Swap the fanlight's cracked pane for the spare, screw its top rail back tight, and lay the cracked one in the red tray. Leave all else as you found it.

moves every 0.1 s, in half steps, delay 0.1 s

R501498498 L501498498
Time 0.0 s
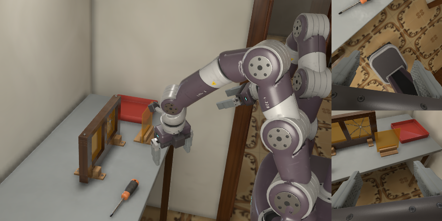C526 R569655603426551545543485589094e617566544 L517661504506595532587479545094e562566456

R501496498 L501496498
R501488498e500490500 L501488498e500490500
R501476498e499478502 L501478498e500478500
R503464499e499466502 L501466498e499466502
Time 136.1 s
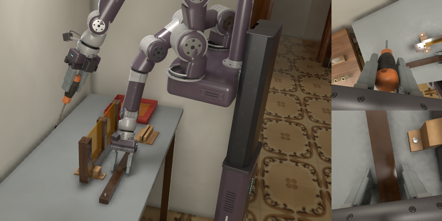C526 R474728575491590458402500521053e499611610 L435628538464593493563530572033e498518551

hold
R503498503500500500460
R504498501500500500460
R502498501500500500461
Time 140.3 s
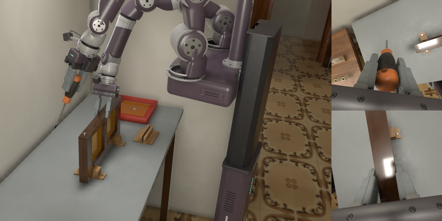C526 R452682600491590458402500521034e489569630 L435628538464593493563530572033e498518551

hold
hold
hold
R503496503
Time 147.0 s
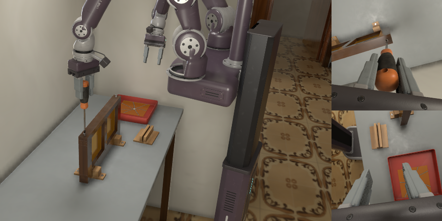C526 R498655692491591459402500521057e524542692 L443641556501600500421501439033e482526556

L499502497499616502500
L499504497499616502500
L500502500499616502500
L500502500499616502500
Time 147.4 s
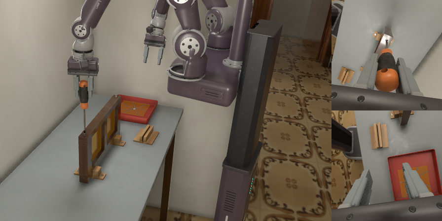C526 R498655692491591459402500521057e524542692 L442641556501600500402501517033e482526556

L500502500499616502500
L500504500502614501500
L501502498502600501500
L501502498502580501500
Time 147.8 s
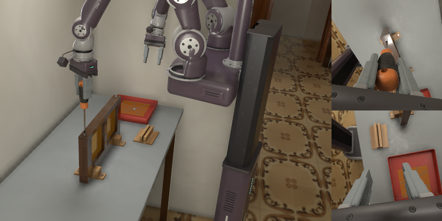C526 R498655692491591459402500521057e524541692 L442641556500600500445500584033e482526556

L502502501499548502500
L502502501499520502500
hold
hold
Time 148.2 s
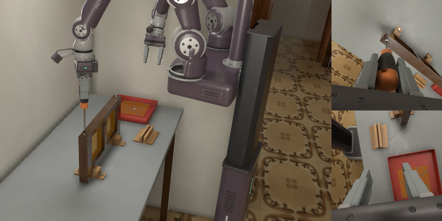C526 R498655692491591459402500521057e524542692 L442641557500600500472500596033e482526557

hold
L503496499500476500500
L503490499500448500500
L503490499502416501500
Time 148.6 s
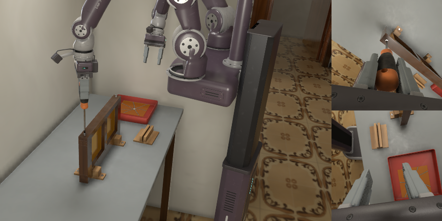C526 R498655692491591459402500521057e524542692 L442640557500600500461500592033e483526557

L505494498502392501500
L505498498500382500500
L503498499500380500500
L503498499500380500500
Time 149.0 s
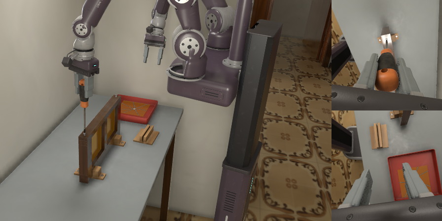C526 R498655692491591459402500521057e524541692 L443639556500600500408500539033e484525557

L503498499500380500500
L504498499501380498500
L504498499501380498500
L503498499500378500500
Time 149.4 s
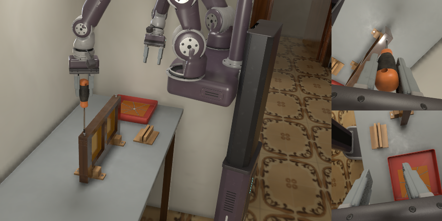C526 R498655692491591459402500521057e524541692 L443639557500600500411500454033e483525557

L502498501500378500500
L502498501502378501500
L502498501502380501500
L502498501500380500500
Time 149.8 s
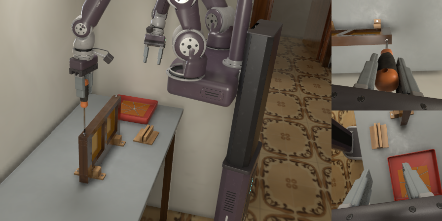C526 R498655692491591459402500521057e524541692 L443639557500600500479500402033e484525557

L502498501500380500500
L502498501500380500500
L501498498500380500500
L501498498500378500500
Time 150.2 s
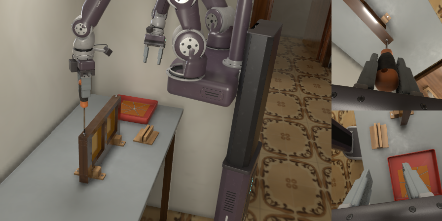C526 R498655692491591459402500521057e524541692 L443639557501600500562499421033e483525557

L501498498499378502500
L500498500499378502500
L502500501502382501500
L503502499502396501500
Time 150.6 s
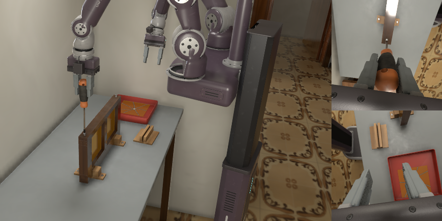C526 R498655692491591459402500521057e524541692 L442639557500600500600500498033e483526557

L501504498500420500500
L501506498500474500500
L503506499500530500500
L504504499499578502500
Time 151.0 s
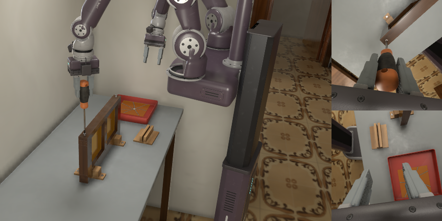C526 R498655692491591459402500521057e524541692 L442641557500600501593500536034e483526557

L504502499499608502500
L503502499498622499500
L501502498498622499500
L501502496500622500500
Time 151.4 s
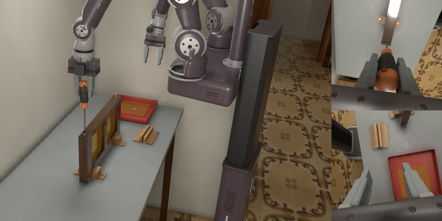C526 R498655692491591459402500521057e524542692 L443641557500600500588500452033e483526557

L501502496500624500500
L503502497499622502500
L503502499499624502500
L501502498499622502500
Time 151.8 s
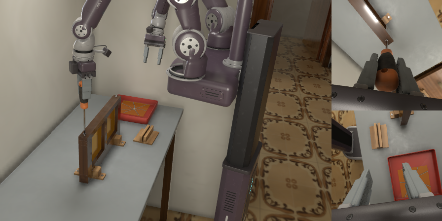C526 R498655692491591459402500521057e524542692 L443641557500600500530500404033e483526557

L499502497498622499500
L499502497500624500500
L501502498499624502500
L501502498501622503500
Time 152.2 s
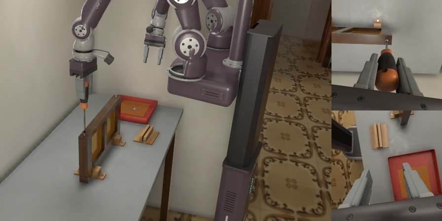C526 R498655692491591459402500521057e524542692 L443641557501600500445500416033e483526557

L501502498499624502500
L501502498500624500500
L501502498500622500500
L501502498500622500500
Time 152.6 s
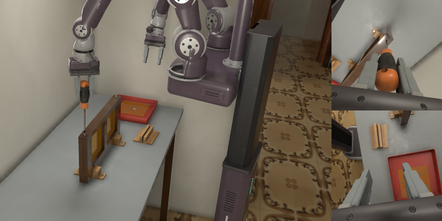C526 R498655692491591459402500521057e524542692 L443641556500600499401500489033e483526557

L501502498502624501500
L501502498502622501500
L502504501500620500500
L502502501499608502500
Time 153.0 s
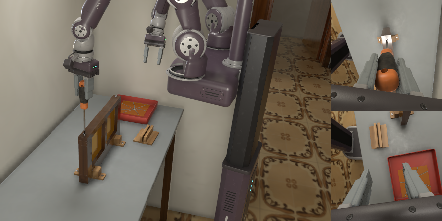C526 R498655692491591459402500521057e524541692 L442641556500600500428500569033e482526557

L502502501500588500500
L501502498500552500500
L503502499502522501500
hold
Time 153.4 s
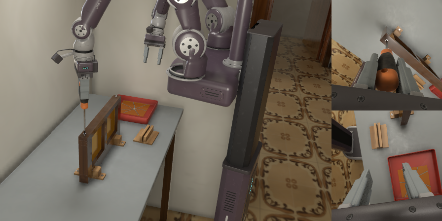C526 R498655692491591459402500521057e524541692 L442641557500600500472500596033e483526557

hold
L503496499500476500500
L503490499500448500500
L503490499500416500500
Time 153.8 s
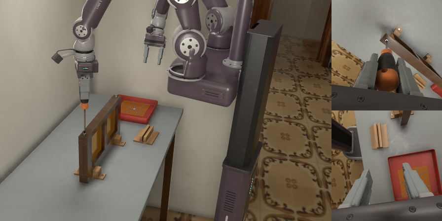C526 R498655692491591459402500521057e524542692 L443640557499600500461500592033e483526557

L503494499500394500500
L503498499502382501500
L503498499502380501500
L503498497501380498500
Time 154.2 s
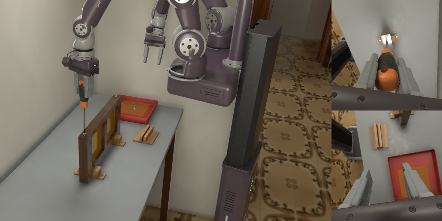C526 R498655692491591459402500521057e524541692 L443640557499600500408499539033e484526557

L503498499501380498500
L503498499500380500500
L504498501500380500500
L504498501500380500500
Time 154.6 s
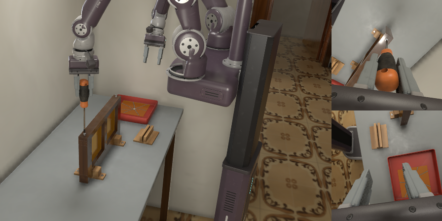C526 R498655692491591459402500521057e524541692 L443640556500600500411500454033e484526557

L503498499500378500500
L503498499502378501500
L502498501502378501500
L502498501500380500500
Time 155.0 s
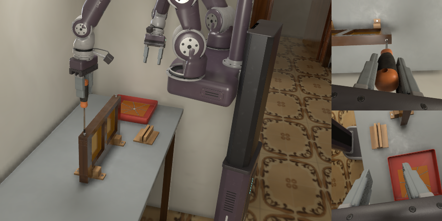C526 R498655692491591459402500521057e524541692 L443640557500600500479500402033e484526557

L502498501500378500500
L501498498500380500500
L501498498502380501500
L500498500502378501500
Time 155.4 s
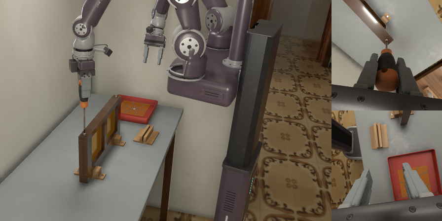C526 R498655692491591459402500521057e524541692 L443640557501600500562499421033e483526557

L502500501500378500500
L503498499500380500500
L501498498500382500500
L501502498500394500500
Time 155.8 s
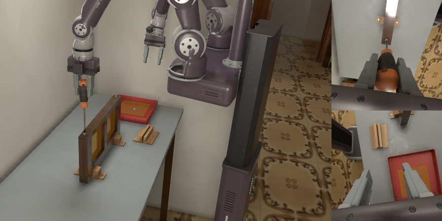C526 R498655692491591459402500521057e524541692 L443640557500600500600500497033e483526557

L501506498499418502500
L503506499499474502500
L503504499500532500500
L503504499500578500500
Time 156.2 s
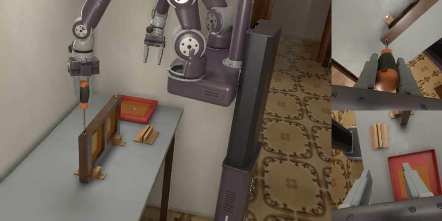C526 R498655692491591459402500521057e524541692 L443641557500600500593500536033e483526557

L503502499500606500500
L503502499500620500500
L503502499498624499500
L503502499500624500500
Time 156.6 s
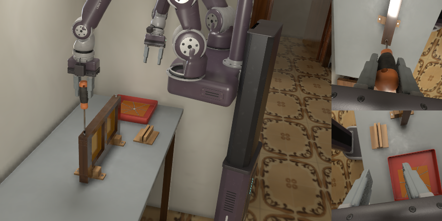C526 R498655692491591459402500521057e524542692 L443641557500600500588500452033e483526557

L503502497500622500500
L503502497500622500500
L501502496500622500500
L501502498500624500500
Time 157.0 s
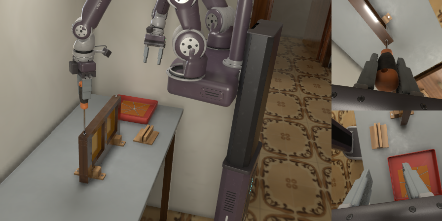C526 R498655692491591459402500521057e524542692 L443641557501600500519500402033e483526557

L501502498499624502500
L503504499499622502500
L501504498499622502500
L501502498500622500500
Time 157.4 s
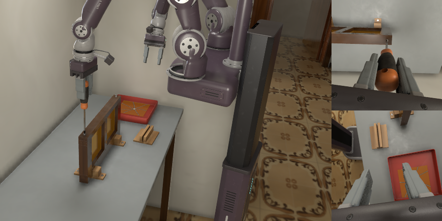C526 R498655692491591459402500521057e524542692 L443641557500600500436500423033e483526557

L501502498500622500500
L501502498500624500500
L501504498499624502500
L501502498499624502500
